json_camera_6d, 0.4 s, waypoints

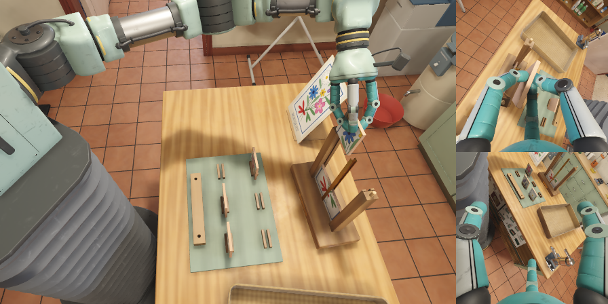R -325 305 309, 59 -20 79, 72 58 -39, 142, tips 0 -82 147, 71 41 147, -71 41 147. L 259 -55 581, 10 97 21, -38 23 -89, 2, tips 0 6 146, 13 -7 147, -6 -3 146. Base. Camera 802, 1 -53 -84
{"right": {"position": [-0.325, 0.305, 0.309], "rotation": [0.380, -0.789, -0.483, 0.716, 0.581, -0.386], "gripper": 0.142, "thumb": [0.000, -0.082, 0.147], "index": [0.071, 0.041, 0.147], "middle": [-0.071, 0.041, 0.147]}, "left": {"position": [0.259, -0.055, 0.581], "rotation": [0.918, -0.013, -0.395, -0.382, 0.235, -0.894], "gripper": 0.002, "thumb": [0.000, 0.006, 0.146], "index": [0.013, -0.007, 0.147], "middle": [-0.006, -0.003, 0.146]}, "base": [0.000, 0.000, 0.000]}

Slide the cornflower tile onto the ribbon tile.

{"right": {"position": [-0.325, 0.305, 0.309], "rotation": [0.379, -0.789, -0.483, 0.716, 0.581, -0.387], "gripper": 0.142, "thumb": [0.000, -0.082, 0.147], "index": [0.071, 0.041, 0.147], "middle": [-0.071, 0.041, 0.147]}, "left": {"position": [0.265, -0.054, 0.586], "rotation": [0.907, -0.083, -0.412, -0.385, 0.232, -0.893], "gripper": 0.004, "thumb": [0.000, -0.008, 0.137], "index": [-0.008, 0.005, 0.134], "middle": [0.012, 0.006, 0.133]}, "base": [0.000, 0.000, -0.001]}
